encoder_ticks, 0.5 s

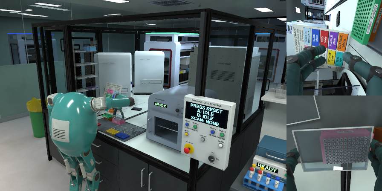R joints 78 46 -69 86 81 -84 -16, 516 -147 92, 5 2 -100, 32 95 4, 124, tips 0 -72 146, 12 69 147, -12 69 147. L joints 7 16 -17 126 2 -41 17, 498 124 149, 93 -31 -18, -19 0 -98, 30, tips 0 24 145, 12 -23 147, -12 -23 147. Torso joints 486. Base. Camera -1442 -1201 938, 90 35 -26, 37 -93 1
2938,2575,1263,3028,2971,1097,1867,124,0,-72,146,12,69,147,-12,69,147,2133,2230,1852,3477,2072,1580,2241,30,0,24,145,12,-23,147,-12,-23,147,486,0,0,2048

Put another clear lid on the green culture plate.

3019,2348,1237,2809,2948,1105,1893,109,0,-50,151,12,53,151,-12,52,151,2207,2366,1714,3345,2275,1735,2199,30,0,24,145,12,-24,147,-12,-24,147,486,0,0,2048
